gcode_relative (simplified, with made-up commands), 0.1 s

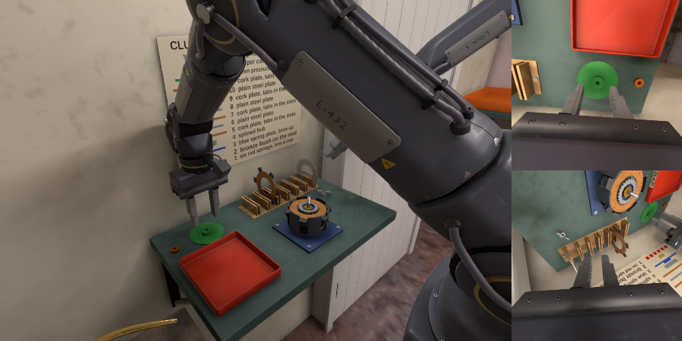R 482 31 146, 42 46 -78, -11 88 46, 16. L 536 349 50, 0 0 -100, -15 99 0, 41. Base. Camera 19 495 408, 79 -43 -43, -49 -87 -4

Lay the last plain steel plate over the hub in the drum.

T1 G91 G1 X9.5 Y-3.2 Z-2.7 A-4.1 B-1.3 C0.5 S16.0
